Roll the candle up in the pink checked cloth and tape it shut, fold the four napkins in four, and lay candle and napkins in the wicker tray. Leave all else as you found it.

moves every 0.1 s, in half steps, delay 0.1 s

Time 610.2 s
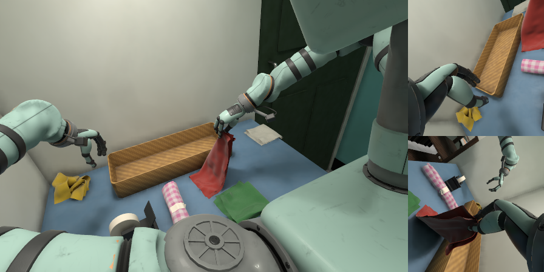C534 R506599399466592519412476459000t514535605i519544606m503538605e601525392 L417589366500600500491500400034t513484604i518437606m504437605e423542270

R522520509500500503500
R521520507
R520520506
R518520505
R514516503
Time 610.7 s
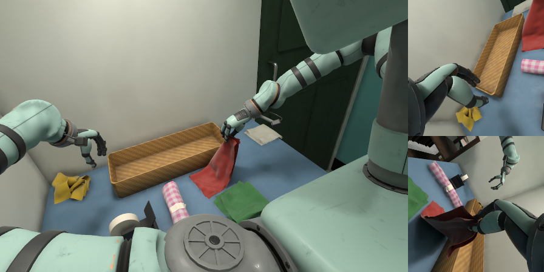C534 R511606402465592518412474459000t514535605i519544606m503538605e607531395 L417589366500600500491500400034t513484604i518437606m504437605e423542270

R510510502
R506504500
hold
hold
hold
hold
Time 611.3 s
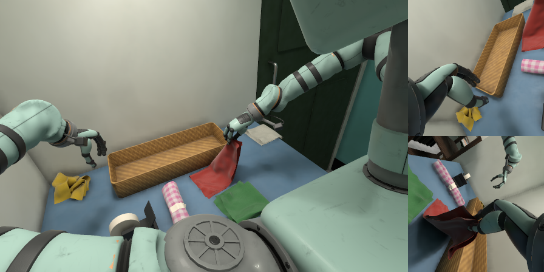C534 R513609402465592518412474459000t514535605i519544606m503538605e608534395 L417589366500600500491500400034t513484604i518437606m504437605e423542270

hold
hold
R501496499
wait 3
Re506516506
hold
Re510524507 Le498502507
Re514530509 Le498502507
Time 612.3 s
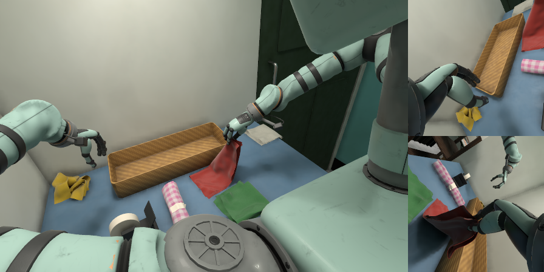C534 R513609402465592518412474459000t514535605i519544606m503538605e609535396 L417589366500600500491500400034t513484604i518437606m504437605e423542270

Re513532507 Le500500506
Re510534507
R501498499e515538507
Re515544507
R503498497499500501500e515552507
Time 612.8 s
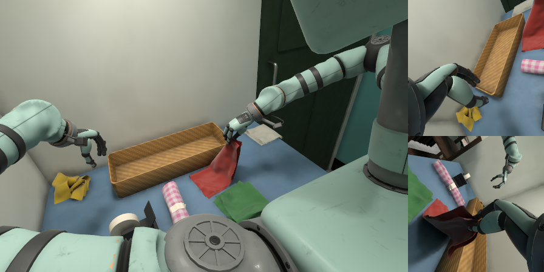C534 R513609402465592518412474459000t514535605i519544606m503538605e613543398 L417590366500600500491500400034t513484604i518437606m504437605e423541270

Re520562506 L501496499
Re518572505
R503500500503498500500e513562502
R500506500503496497500e497538503
R496514501504494493500e484518504
